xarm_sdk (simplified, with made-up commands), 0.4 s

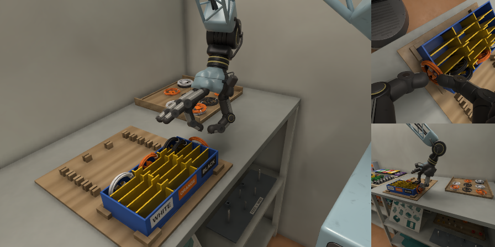R 545 -10 958, -15 51 -85, 50 78 38, 13, tips 0 -20 158, 30 124 157, 0 17 160, -30 124 157. Base. Camera 136 476 1339, 62 -62 -49, -73 -68 -5
arm.set_servo_cartesian([545.0, -9.7, 958.0, 155.9, -22.0, 156.6])
arm.set_gripper_position(74)
arm.move_thumb(0.0, -19.7, 158.4)
arm.move_index(30.3, 124.3, 157.2)
arm.move_middle(0.0, 16.9, 159.7)
arm.move_ring(-30.3, 124.2, 157.1)
base.move(0.0, 0.0, 0.0)

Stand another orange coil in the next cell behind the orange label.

arm.set_servo_cartesian([550.5, 0.6, 967.8, 158.6, -10.9, 170.4])
arm.move_thumb(0.0, -19.7, 157.4)
arm.move_index(30.3, 124.5, 157.0)
arm.move_middle(0.0, 17.0, 159.6)
arm.move_ring(-30.3, 123.6, 157.8)
